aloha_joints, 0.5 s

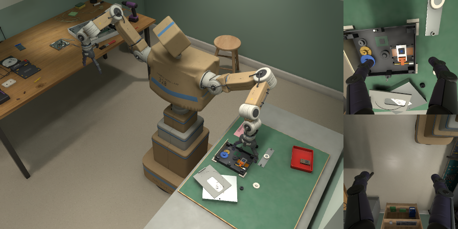R joints -3 146 9 97 -78 55 21, 309 -468 268, 0 0 -100, 0 100 0, 126, tips 0 -74 146, 0 74 147. L joints 16 123 -30 110 -65 26 10, 221 580 91, 0 -1 -100, 5 100 -1, 116, tips 0 67 146, 0 -66 147. Torso joints 392. Base. Camera 1236 888 1386, -56 -44 -70, -60 80 -2
[0.281, 2.151, -0.518, 1.914, -1.134, 0.453, 0.177, 0.92, 0.000, 0.067, 0.146, 0.000, -0.066, 0.147, -0.053, 2.555, 0.154, 1.687, -1.358, 0.961, 0.369, 1.00, 0.000, -0.074, 0.146, 0.000, 0.074, 0.147, 0.392, 0.000, 0.000, 0.000]

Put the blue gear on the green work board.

[0.241, 2.199, -0.453, 2.062, -1.066, 0.436, -0.079, 0.67, 0.000, 0.053, 0.146, 0.000, -0.045, 0.146, -0.052, 2.558, 0.153, 1.684, -1.360, 0.964, 0.365, 1.00, 0.000, -0.074, 0.146, 0.000, 0.074, 0.147, 0.391, 0.000, 0.000, 0.000]
